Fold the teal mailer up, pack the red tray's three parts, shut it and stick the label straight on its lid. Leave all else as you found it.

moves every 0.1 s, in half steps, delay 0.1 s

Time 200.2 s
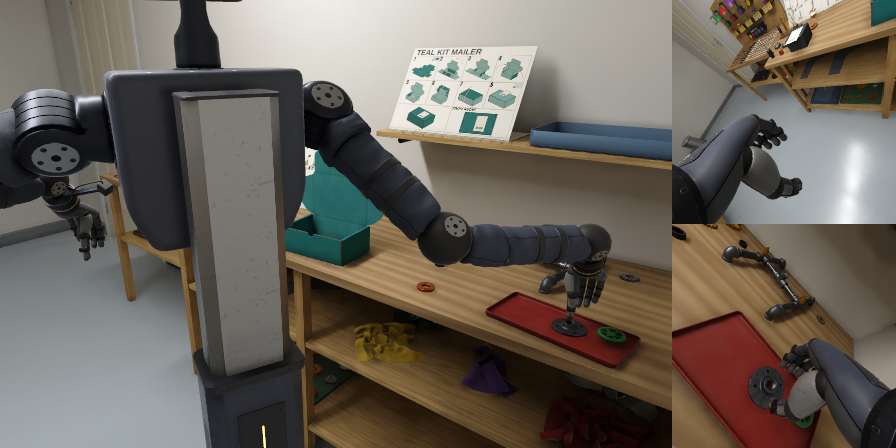C519 R633637490500600500552500586048t515515624i521578625m504579625r487579622l473581609e547578448 L353608519501600500510500401061t515491625i521415625m504415625r487414622l473412609e315557424

R500546500
R500530500
R499514498
hold
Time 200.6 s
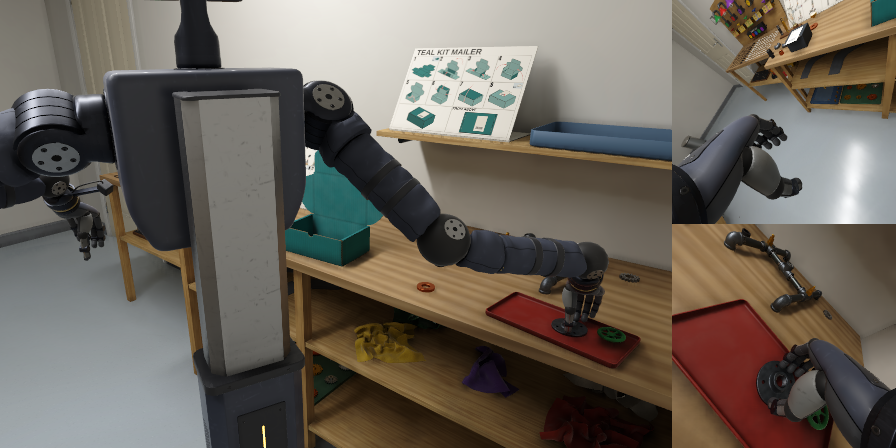C519 R633646490500600500552500586048t515515624i521578625m504579625r487579622l473581609e548580452 L354608519501600500510500401061t515491625i521415625m504415625r487414622l473412609e315557424

hold
hold
Rt500504500i500496500m500496500r500495500l500496500
Rt500512500i500488500m500488500r500488500l500488500
Rt500512500i500488500m500488500r500487500l500488500
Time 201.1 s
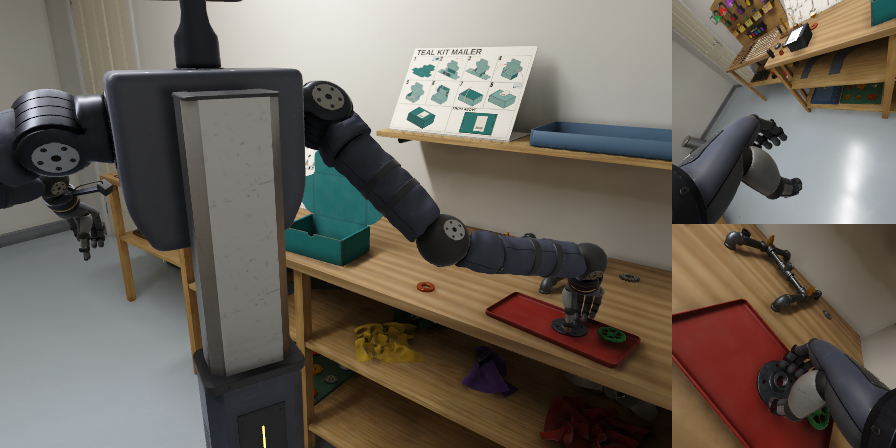C519 R633646490500600500552499586045t515517624i521577626m504577625r487576622l473579609e548580452 L353608519501600500510500401061t515491625i521415625m504415625r487414622l473412609e315557424

Rt500511500i500488500m500489500r500494500l500490500
Rt500502499i500499499m500501499r500498500l500497500
R500504500t501507497i500497498m500501499
Rt502515495i499493497m500499498
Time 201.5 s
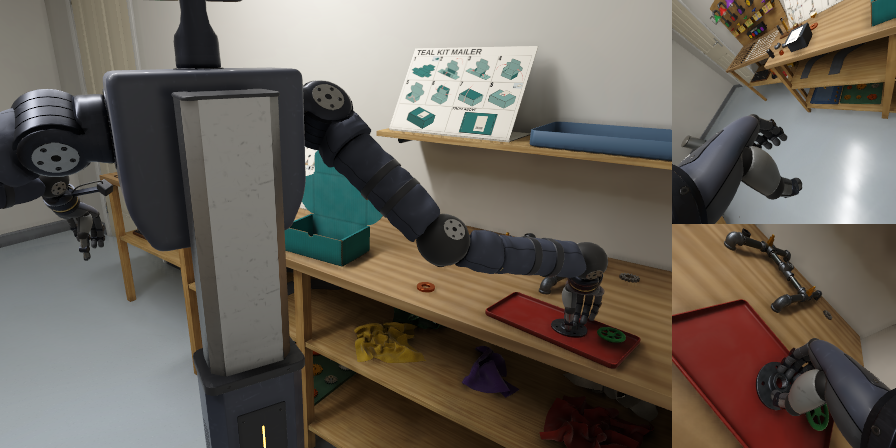C519 R633646490500600500552500586026t515526625i521568626m504567626r487567622l473567609e548580452 L353608519501600500510500401061t515491625i521415625m504415625r487414622l473412609e315557424

Rt502516495i499492498
Rt501516496i499489498m501495499r500497500l500498500
Ri500488498m501495499l500497500
Ri500488497m500494499r500497500
